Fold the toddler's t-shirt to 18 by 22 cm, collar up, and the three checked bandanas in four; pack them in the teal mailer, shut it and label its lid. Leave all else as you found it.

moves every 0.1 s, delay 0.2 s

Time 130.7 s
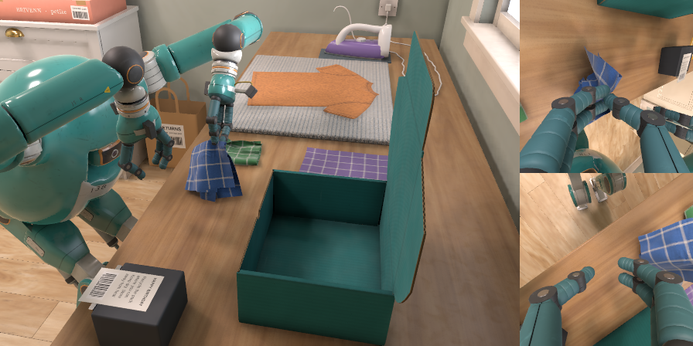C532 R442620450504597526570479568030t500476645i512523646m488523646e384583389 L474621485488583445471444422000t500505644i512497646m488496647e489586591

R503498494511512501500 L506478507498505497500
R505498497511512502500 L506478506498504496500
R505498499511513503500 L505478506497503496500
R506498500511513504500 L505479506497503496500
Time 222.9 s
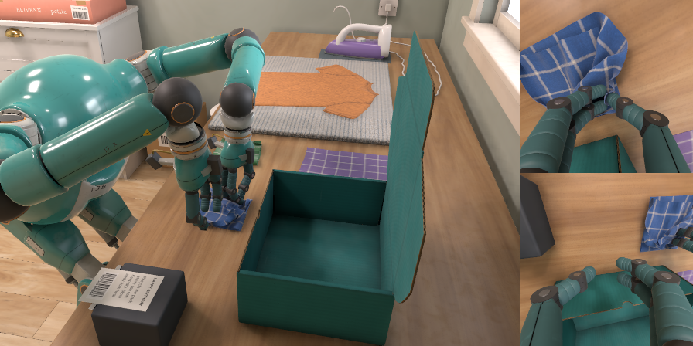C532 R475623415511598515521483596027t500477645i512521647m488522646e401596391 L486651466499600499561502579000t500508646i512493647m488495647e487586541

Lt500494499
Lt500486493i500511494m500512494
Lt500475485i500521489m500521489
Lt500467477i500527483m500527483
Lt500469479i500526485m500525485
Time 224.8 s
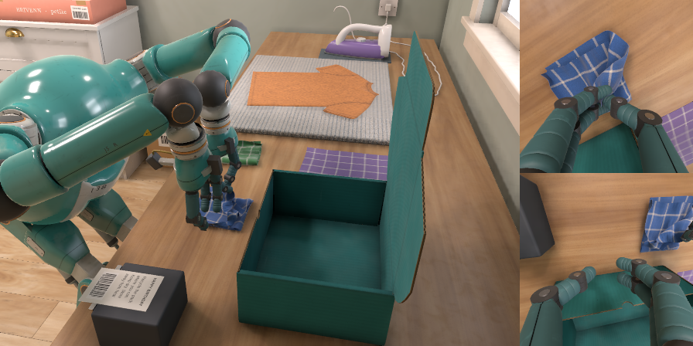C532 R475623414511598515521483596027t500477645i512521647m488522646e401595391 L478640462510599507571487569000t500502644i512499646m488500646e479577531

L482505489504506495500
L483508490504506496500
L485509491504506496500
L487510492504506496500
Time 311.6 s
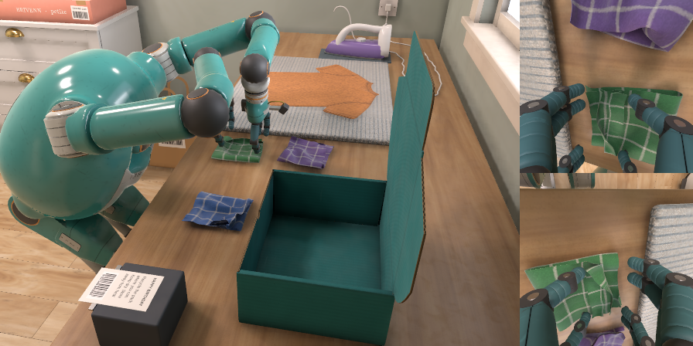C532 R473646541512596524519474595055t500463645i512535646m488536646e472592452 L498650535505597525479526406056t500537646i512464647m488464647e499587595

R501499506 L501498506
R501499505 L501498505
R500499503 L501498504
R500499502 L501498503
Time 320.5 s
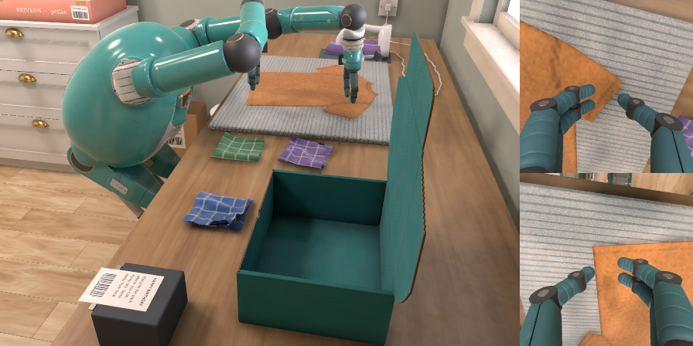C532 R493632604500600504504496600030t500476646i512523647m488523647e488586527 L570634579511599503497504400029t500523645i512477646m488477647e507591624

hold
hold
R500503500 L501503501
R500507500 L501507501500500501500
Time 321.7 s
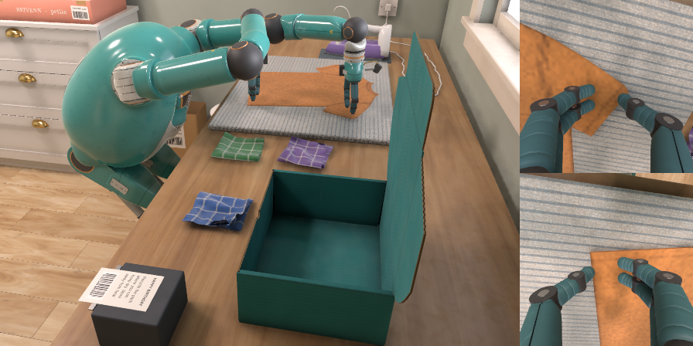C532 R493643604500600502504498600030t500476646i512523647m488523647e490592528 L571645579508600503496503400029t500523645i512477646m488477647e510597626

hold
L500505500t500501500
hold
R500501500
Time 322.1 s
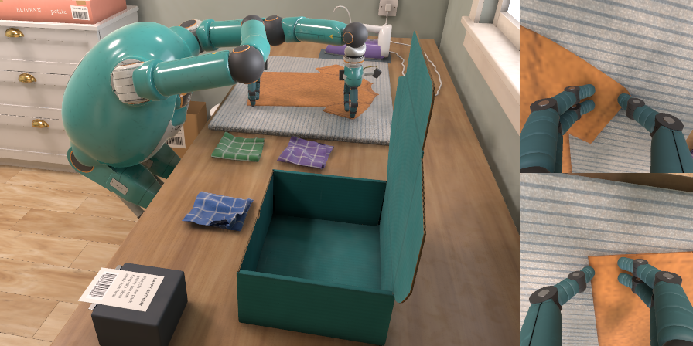C532 R493646604501600501504499600030t500476646i512523646m488523647e490593528 L571647579508600502496503400029t500524645i512477646m488477646e511598627

Ri500501500
R500502500 L500504500
R500503500
Lt500501501
hold
R500502500500500501500
Ri500502501
Rt500504500i500497501m500497501 Lt500496500i500503500m500504500
R500502501t500505500i500496500m500496500 L500504501t500495500i500504500
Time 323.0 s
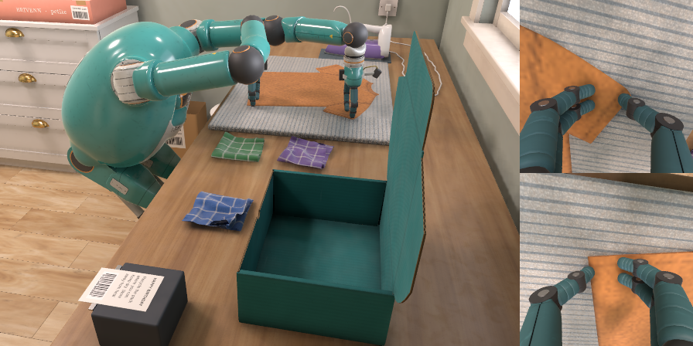C532 R493646604500600502504498600029t500476646i512522646m488522646e490593528 L571647579507600502496502400029t500524645i512477646m488477646e511598627

Rt500505500i500495500m500495500 L500504502m500505500
R500503502t500505500i500495500m500495500 L500504503t500495500i500504500m500505500
R501502502t500505500i500495500m500495500 Lt500495500i500504500m500505500
R501502502t500505500i500495500m500495500 L500504502t500494500i500504500m500505500
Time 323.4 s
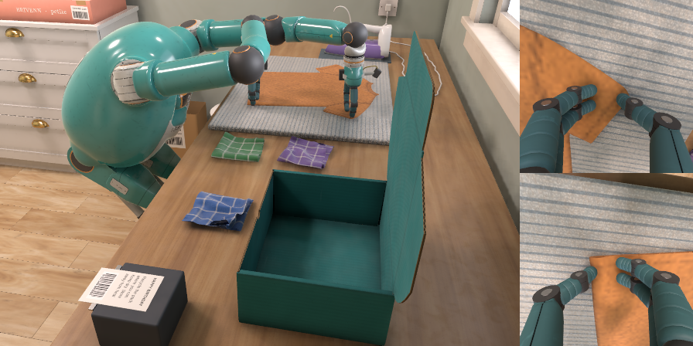C532 R493646604500600502504498600022t500480646i512519647m488520647e490593528 L571647580507600502496502400024t500521646i512481646m488480647e511597629

Rt500505500i500495500m500495500 L501504503t500494500i500504501m500505500
R500502501t500505500i500495500m500495500 L501504504t500494500i500504501m500505500
R500502502t500505500i500495500m500495500 Lt500494499i500505500m500506500
R500502502t500505500i500495500m500495500 L501504503t500493500i500506500m500506500
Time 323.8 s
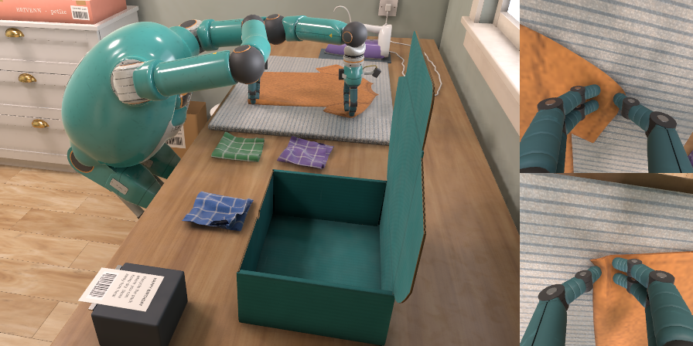C532 R493646605500600502504498600012t500486646i512515647m488515647e490593529 L571647581507600502496502400015t500517646i512485647m488484647e512597630

R500502502t500505500i500495500m500495500 L500504503i500506500m500506500
R500502502t500506500i500495500m500495500 L500503503t500494500i500506500m500506500
Rt500506500i500494500m500494500 L501504503t500493499i500506499m500506499
R500503500t500507500i500494500m500494500 Lt500493499i500506499m500507499
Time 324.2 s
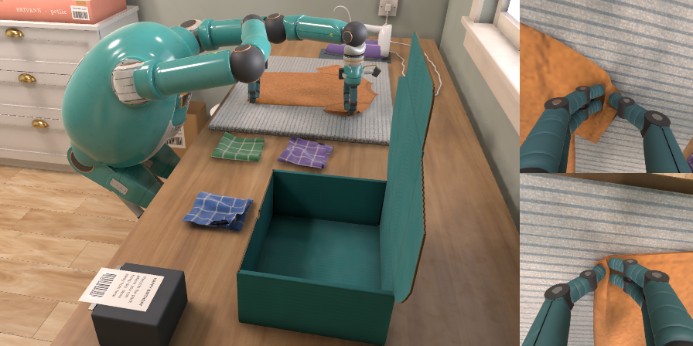C532 R493646607500600502504498600002t500491646i512510647m488511647e491593531 L571647582507600502496502400004t500511646i512491647m488488647e513597632

R500503500t500502498i500493499m500493499 Lt500494499i500506499
Rt500510495i500493497m500493497 Lt500499500m500506500
Rt500522488i500484492m500484492 Lt500492496i500506497m500506497
Rt500532480i500476487m500477487 Lt500480489i500515492m500515493
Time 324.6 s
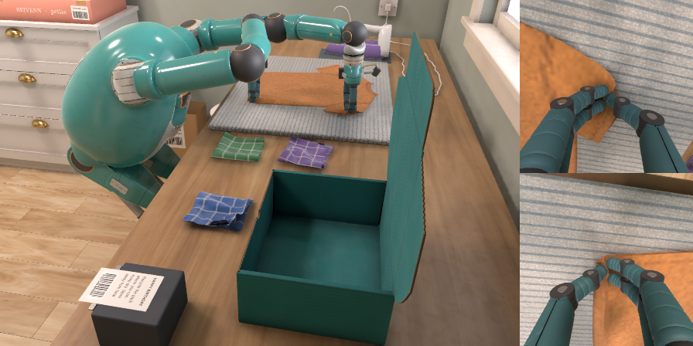C532 R493646607500600502504498600000t500492647i512508648m488508648e491593531 L571647583507600502496503400000t500506646i512495647m488492647e513597632

Rt500534477i500474485m500475486 Lt500470481i500523487m500522487
L500503499t500470479i500521487m500525486
Lt500472480
Rt500532478 Lt500473481m500524487
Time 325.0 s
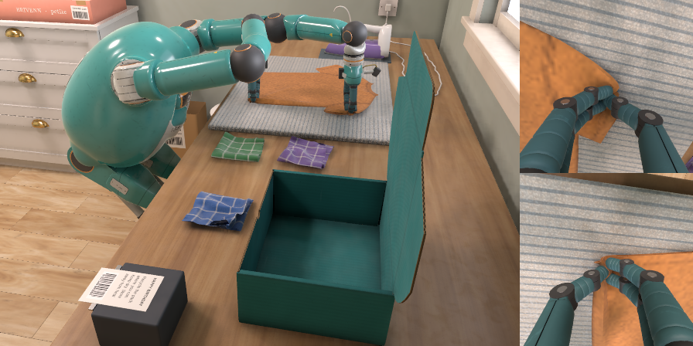C532 R493646607500600502504498600000t500495646i512507647m488506646e491593531 L571647583507600502496503400000t500502645i512501645m488493646e513597632

R500501499 L500499499
R500498500 L500494498t500482487i500517491m500511494
R501494500 L500488498
R501491501e498491502 L500484498499500500500t500483487i500516491m500512493
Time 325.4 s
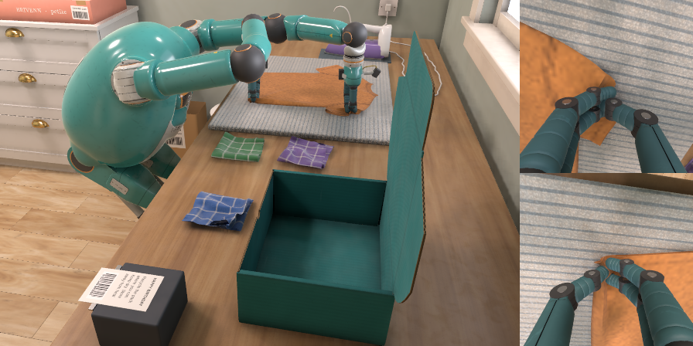C532 R493646607500600502504498600000t500495646i512507647m488505646e491593531 L571647582507600502496503400000t500494640i512504642m488505641e512597632

R500490502498500500500 L500480501498500500500t500482487i500517490m500514492
R500491503496500500500 L499480504496500500500t500482488i500517490
R500493503495500500500 L500480507495500500500
R500494503495500500500 L501482510496500500500t500511505i500492503m500492504
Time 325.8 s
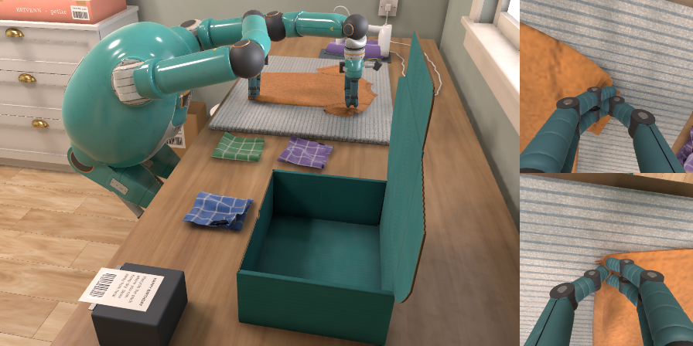C532 R493642607500600500504500600000t500495646i512507647m488505646e490589534 L571640582507600500496501400000t500492640i512505643m488504642e512593632

R500496503497500500500 L500486509497500500500t500513505i500491503
R500498502498500500500 L500490508498500500500
R500499501 L501495505
L500498501499500501500t500510504i500493503m500493503
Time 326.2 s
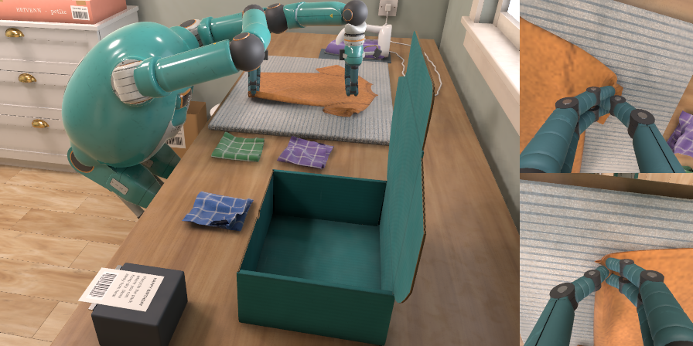C532 R493640609500600494504506600000t500495646i512507647m488505646e490587538 L571633586507600495496495400000t500495641i512502644m488502644e513589640

L500500500t500511504
L500501500500500500500i500492504
Lm500491504
Lt500510504
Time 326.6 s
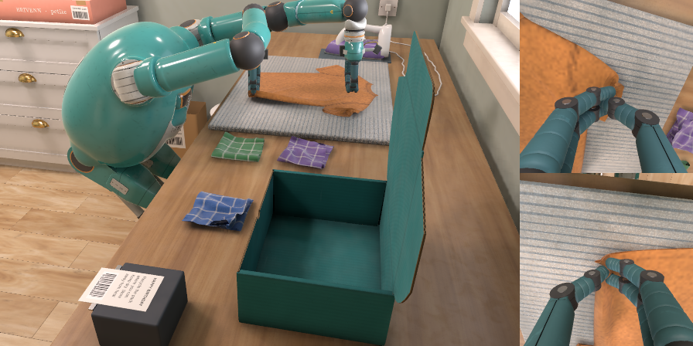C532 R493639609500600493504507600000t500495646i512507647m488505646e490587538 L571632586506600494496494400000t500497641i512504643m488503643e513589640

Li500490504
Lt500510503
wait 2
Lt500508503i500490505
hold
Lt500511503i500487505m500487505
L499502499501501500500t500521504i500477506m500478506
L497504498503503500500t500530504i500468507m500467507
L496507497504505501500t500534505i500463508m500469507
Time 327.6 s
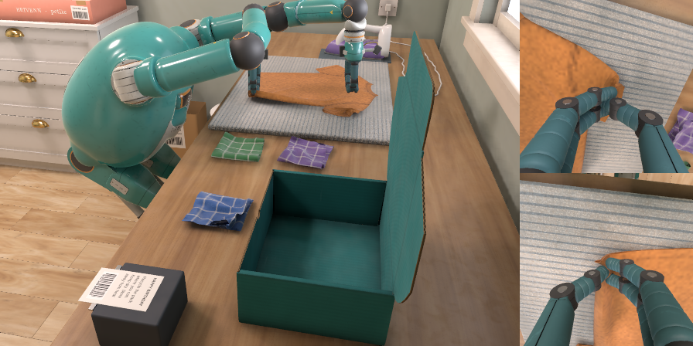C532 R493639609500600493504507600000t500495646i512507647m488505646e490587538 L571632586507600494496494400000t500498640i512505641m488505641e513589640

L496508497505505501500t500531505i500469506m500474505
L496509497505506501500t500512501m500487500
L496509497505506501500i500496499m500493499
L497510497505505501500t500499500m500497499
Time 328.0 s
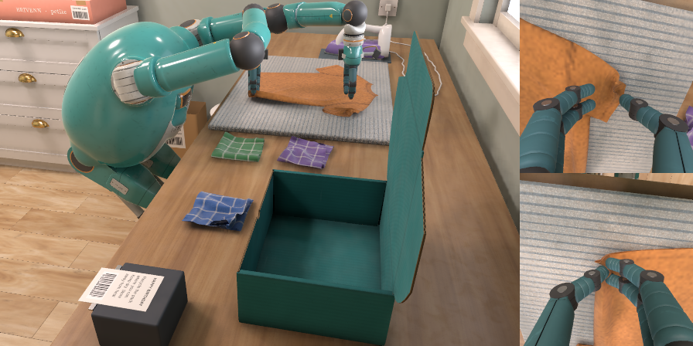C532 R493639609500600493504507600000t500495646i512507647m488505646e490587538 L569635585505600500489500401041t500531644i512472649m488474648e512591635

L497510498503504501500t500498501i500501499m500500499
L498510499501502500500m500501500
L499510499t500498501m500501500
L498510499i500501499m500501500
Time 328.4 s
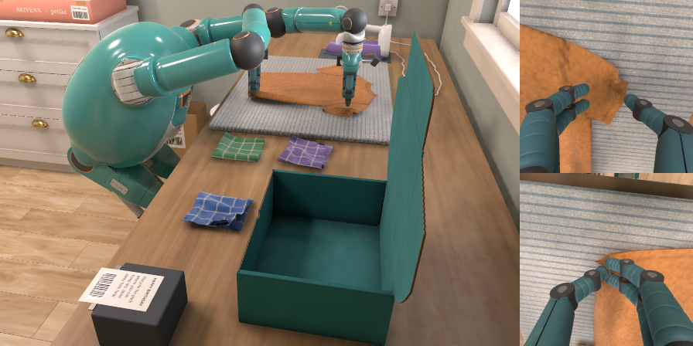C532 R493639609500600493504507600000t500495646i512507647m488505646e490587538 L568639584504600505482506402044t500531645i512470647m488470647e512593633

L499510499m500501500
L500510500i500501500
L500510500m500501500
L500509500t500499500
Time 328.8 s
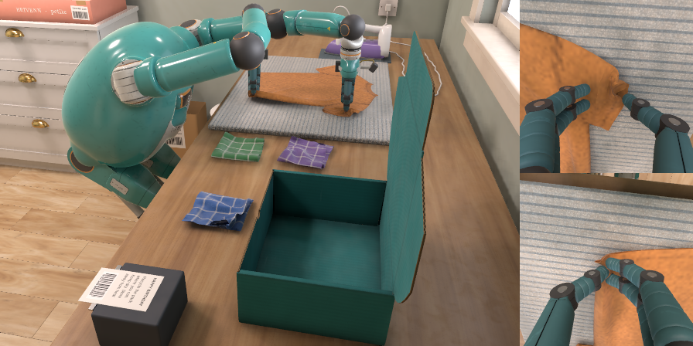C532 R493639609500600493504507600000t500495646i512507647m488505646e490587538 L567644584505600505482506402041t500530645i512471647m488471647e513595635

L500508500m500501499
L500506500
L500503500i500501500m500501500
L500503500
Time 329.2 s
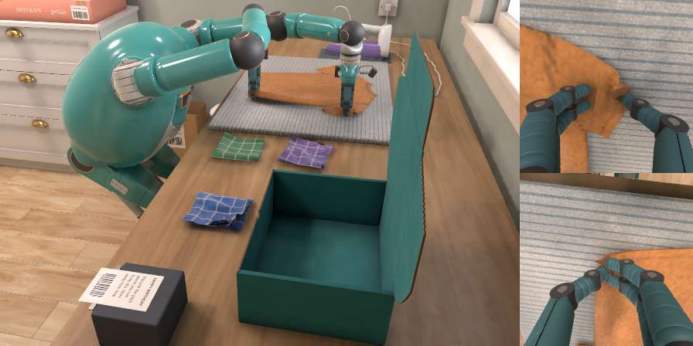C532 R493639609500600493504507600000t500495646i512507647m488505646e490587538 L567647584505600505482506402040t500529645i512472647m488472647e514596636

hold
Lt500500501
hold
Lt500496501i500506500m500506500
Lt500495500
Lt500495500i500506500m500506500
Lt500494500i500506500m500506500
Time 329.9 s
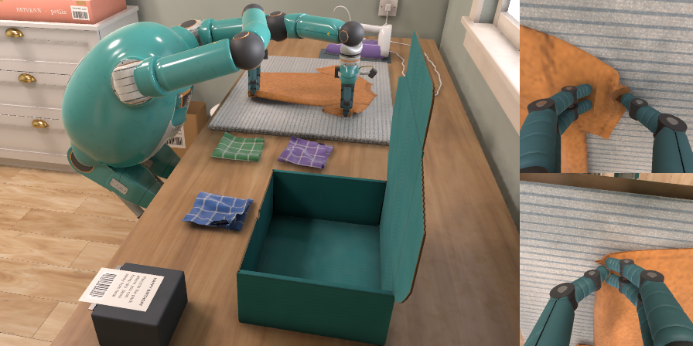C532 R493639609500600493504507600000t500495646i512507647m488505646e490587538 L567647584505600504482505402034t500527646i512476647m488476647e514596636

Lt500494500i500506500m500506500
Lt500497500i500506500m500506500
Lt500500499i500506499m500506499
Li500506499m500507499
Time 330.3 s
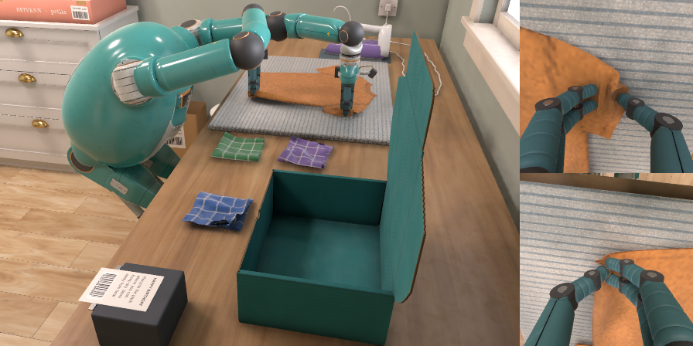C532 R493639609500600493504507600000t500495646i512507647m488505646e490587538 L567647583505600504482505402024t500523646i512482647m488481647e514596636

Li500506500
Li500505500m500506500
Lt500501500i500505500m500505500
L500503501i500506500m500505500
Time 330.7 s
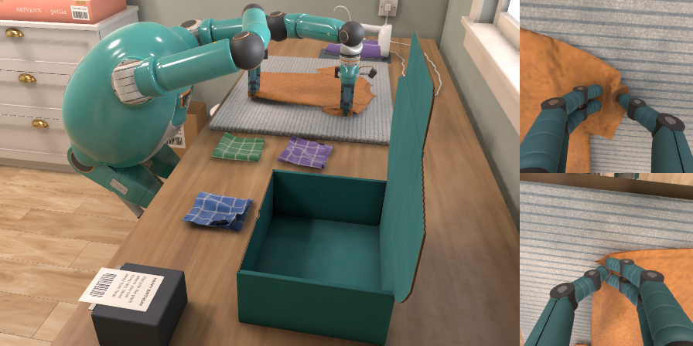C532 R493639609500600493504507600000t500495646i512507647m488505646e490587538 L567647584505600504482505402020t500525645i512488647m488487647e514596636

L500503501501500500500i500506500m500506500
Li500506500m500506500
Lt500501500i500507499m500506499
Li500506499m500507499
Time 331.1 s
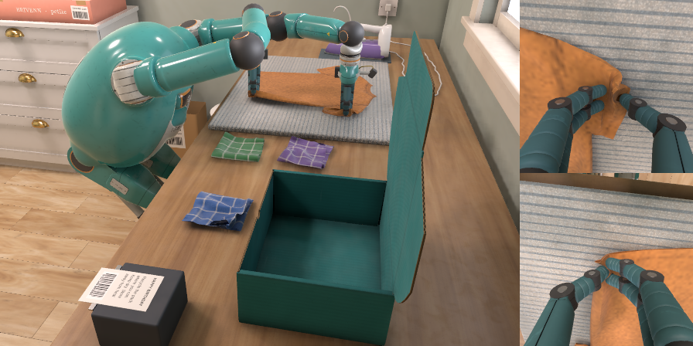C532 R493639609500600493504507600000t500495646i512507647m488505646e490587538 L567647584505600505482506402017t500526645i512494647m488491647e514596636

Lm500507499
hold
Lt500489498i500508496m500508496
Lt500477492i500517491m500516491
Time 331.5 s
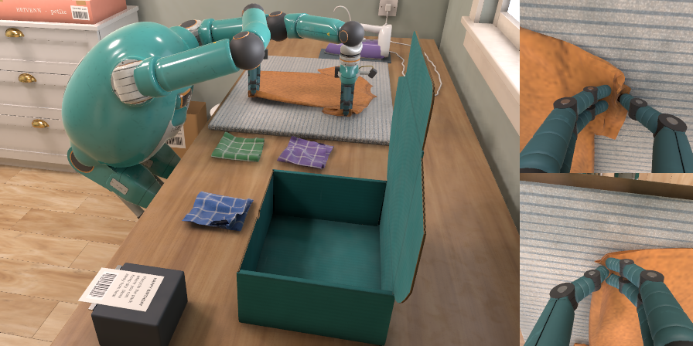C532 R493639609500600493504507600000t500495646i512507647m488505646e490587538 L567647584505600505482506402012t500527645i512499647m488496647e514596636

Lt500469486i500522486m500522486
Lt500475488i500519489m500519489
Lm500517490
hold
Li500519488m500517490
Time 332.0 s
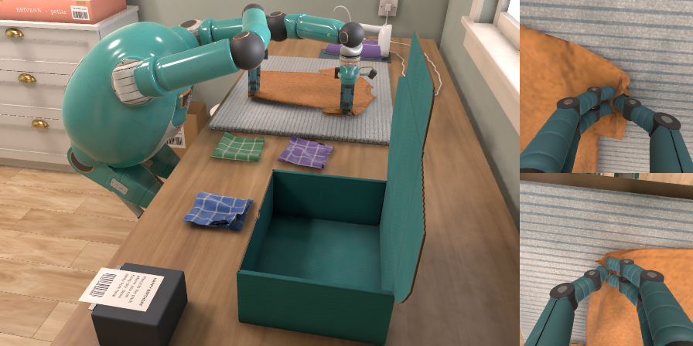C532 R493639609500600493504507600000t500495646i512507647m488505646e490587538 L567648584505600505482506402000t500517643i512504644m488504643e514596636

Lt500476488
L500501501
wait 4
L501501501
hold
hold
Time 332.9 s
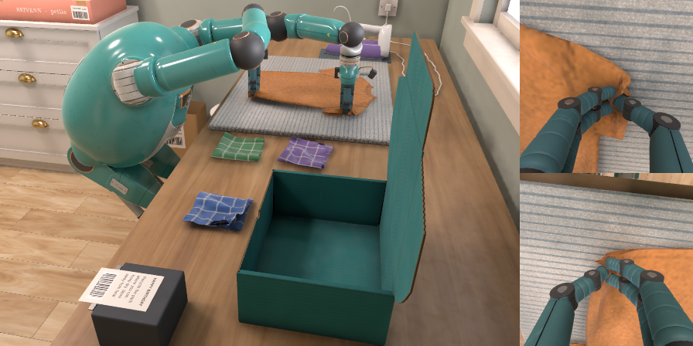C532 R493639609500600493504507600000t500495646i512507647m488505646e490587538 L567648584505600505482506402000t500517643i512504644m488504644e514596636

hold
L500501501
hold
hold
hold
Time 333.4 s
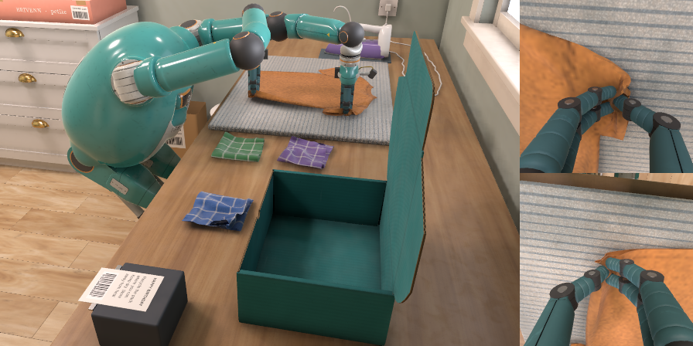C532 R493639609500600493504507600000t500495646i512507647m488505646e490587538 L567648585505600505482506402000t500517643i512504644m488504644e514596637

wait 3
L501498501
L501494502
L501489503
L501485504
L501483505498498501500
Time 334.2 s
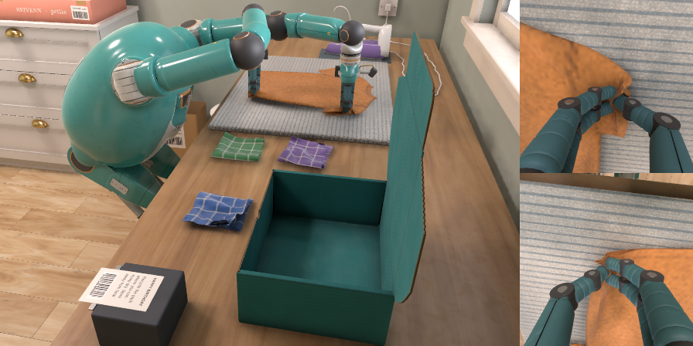C532 R493639609500600493504507600000t500495646i512507647m488505646e490587538 L567645585505600505482506402000t500517643i512504644m488504644e514595637

L501482507496497502500
L502483508495496502500
L502484509495496502500
L502484510495496502500
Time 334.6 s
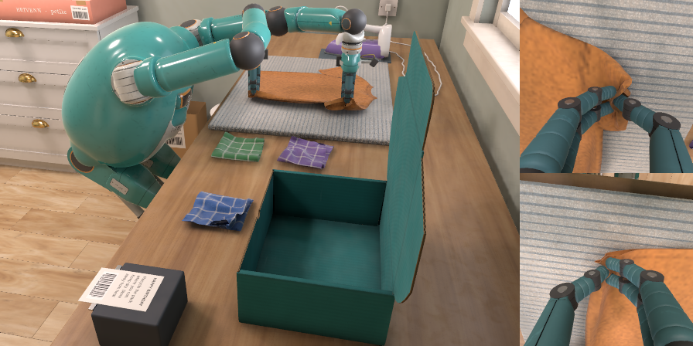C532 R493639609500600493504507600000t500495646i512507647m488505646e490587538 L568638588502600501486501401000t500517643i512504644m488504644e514592640

L502486509496496502500
L502489507497497501500
L502493506497498501500
L501496504
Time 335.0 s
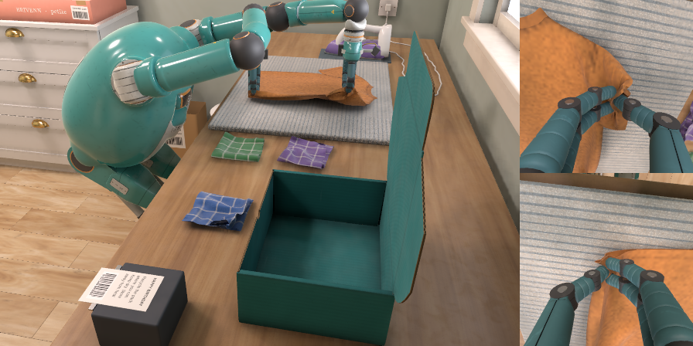C532 R493639609500600493504507600000t500495646i512507647m488505646e490587538 L569632592500600495491495401000t500517643i512504644m488504644e514590644

hold
hold
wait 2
R500499502499501500500 L499498503
R500498504498502500500 L497494507499501500500
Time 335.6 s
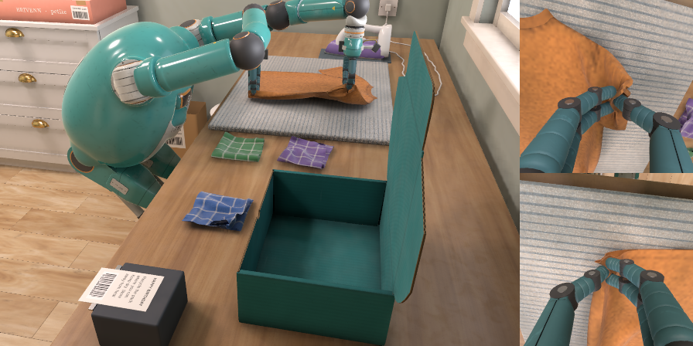C532 R493639609500600493504507600000t500495646i512507647m488505646e490587538 L569631593499600493492493401000t500517643i512504644m488504644e515589645

R499497506497502500500 L496490512497502500500
R498496507496503500500 L496489516496502500500
R499496508496504500500 L497489519495502501500
R499496510496504501500 L497491521495502501500
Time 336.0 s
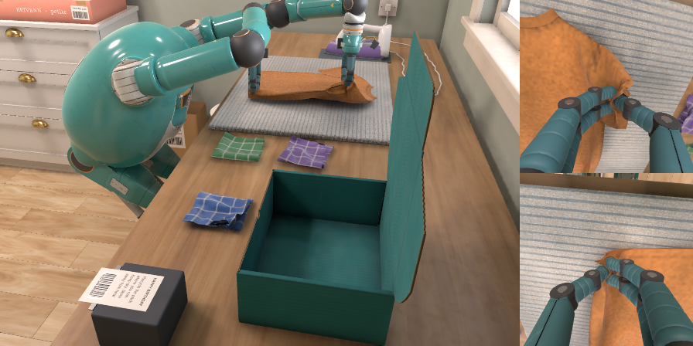C532 R493638610499599490507510599000t500495646i512507647m488505646e490586542 L568628596499600490490490401000t500517643i512504644m488504644e515588654

R499496510495502501500 L498493523495501501500
R499497510494500500500 L500494524495500501500
R499498509494500500500 L501495525495500501500
R500499509495500501500 L501497525495500501500
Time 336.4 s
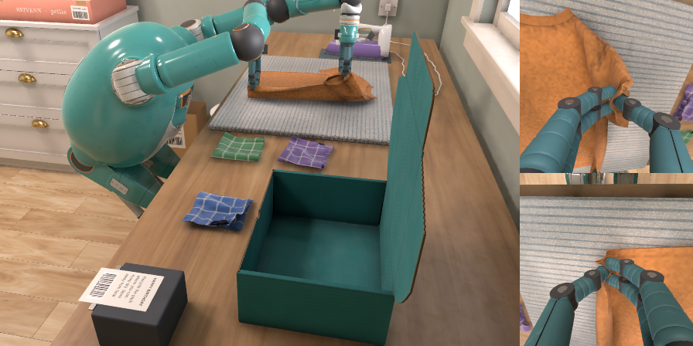C532 R493637614498599483511517598000t500495646i512507647m488505646e490584551 L567624605498599483489483402000t500517643i512504644m488504643e515587666

R500500509495500501500 L502501524495500500500
R500501510495500500500 L502505523495500500500
R501502509495500500500 L502508523495500501500
R501502509495500500500 L502510523495500501500e494505525
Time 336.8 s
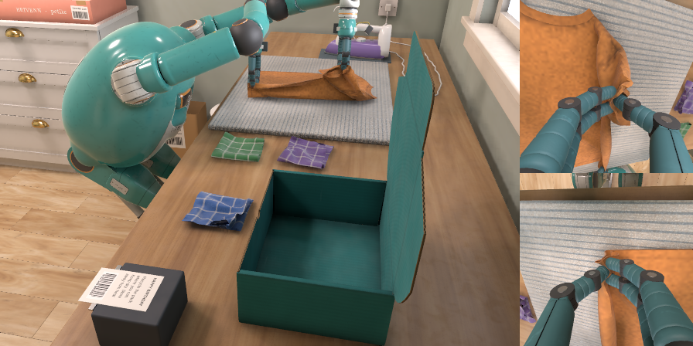C532 R492636618497597475511525596000t500495646i512507647m488505646e489583559 L568624616498597476489475404000t500517643i512504644m488504643e514590678

R501503508495500501500 L503513522495500501500
R500503508495500501500 L502513521495500501500
R501503507495500500500 L502514520495500500500
R501504507496500500500 L502516519495500500500
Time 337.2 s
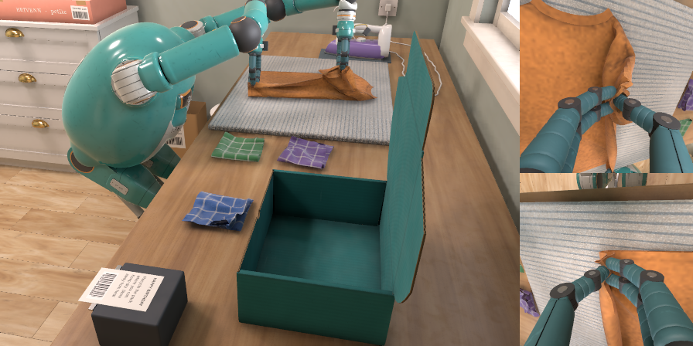C532 R493637622496595468511532594000t500495646i512507647m488505646e487584567 L568629625496595468489468406000t500517643i512504644m488504643e512593688

R500505506496500500500 L502517518496500501500
R500505505496500500500e496500513 L503518516496500501500
R501506505496499500500e495499513 L502517515496500500500
R501506505496499501500e494498513 L501516513496500500500
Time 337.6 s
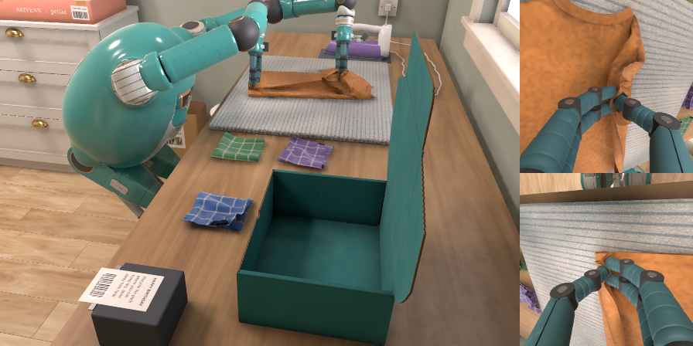C532 R493639624496592461511539592000t500496646i512507647m488505646e486585573 L569636633495592462489462408000t500517643i512504644m488504643e510597696

R500506503497500501500e495497510 L501513510497500500500
R500504502e496495507 L501509506498500500500
R500502501499500500500e498499503 L500505503499500500500
Re499500502
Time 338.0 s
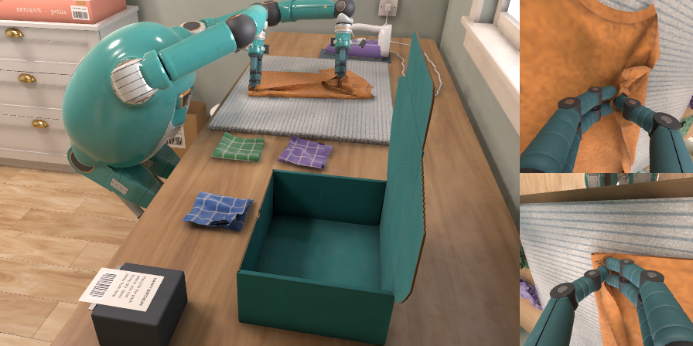C532 R493641626495590457510543590000t500496646i512507647m488505646e484584578 L570642638495590457489457410000t500517643i512505644m488504643e508600700

hold
hold
hold
hold
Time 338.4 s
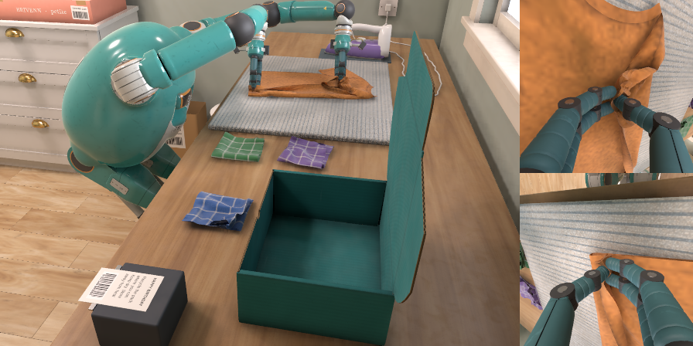C532 R493642626495590456510544589000t500496646i512507647m488505646e483584578 L570643639495590457490456411000t500517643i512505644m488504643e508601701

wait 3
R500500500501500500500 L500497498
L500493495501500500500
R500499499502500500500 L501489492503500500500
R500499498503500500500 L500486489504500500500
R500499498503500499500 L500485486504499500500
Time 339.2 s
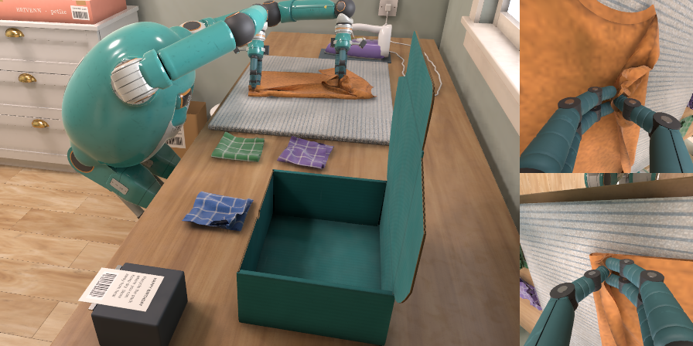C532 R493642626495591458510542590000t500496646i512507647m488505646e484584577 L570640637495591458490458410000t500517643i512505644m488504643e509599699

R499499499503500499500 L500486485505498500500
R499498499503500500500 L500486484505496501500
R500498498503500500500 L500487484504494502500
R500498498503500500500 L499488483504493502500
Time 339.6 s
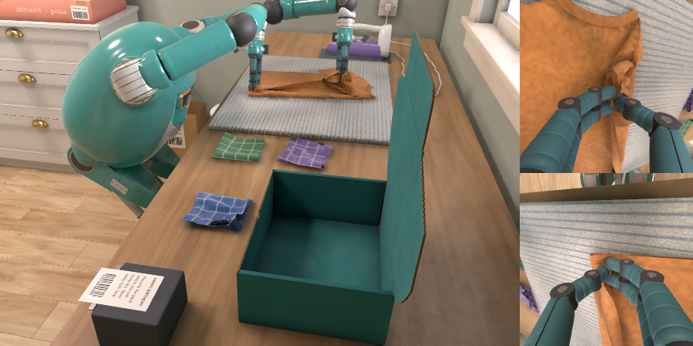C532 R493641626496592462510538592000t500496646i512507647m488505646e485583574 L570634631496593465493465407000t500517643i512504644m488504643e511595692

R500498498503500500500 L499490482504493502500
R500498498503500500500 L500491481504494502500
R500499498503500500500 L500494481504495502500
R500498498503501500500 L499495480503497501500
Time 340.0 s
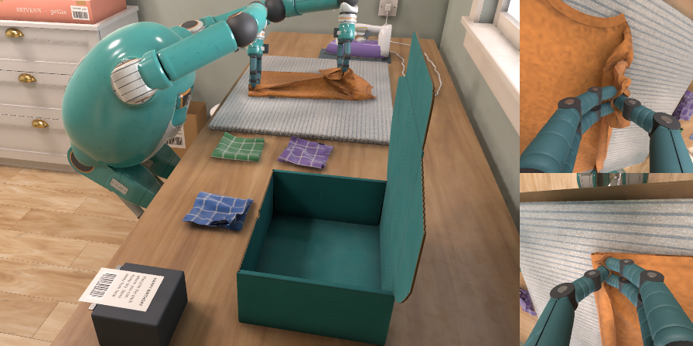C532 R493640625496594466510534594000t500496646i512507647m488505646e486582570 L570629623496595470503470405000t500517643i512505644m488504643e513592684

R499498498503500499500 L499496479503499500500
R499499498503500499500 L500497479
R500499498503500500500 L500498481502500500500
L500499485502500500500
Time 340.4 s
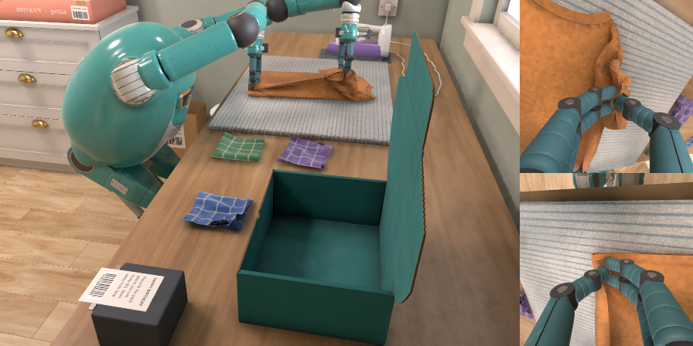C532 R493640624497596471511529595000t500496646i512507647m488505646e486582567 L570627614497596474506474404000t500517643i512505644m488504644e515590675

R500499499501500500500 L499499490
L500500495
hold
hold
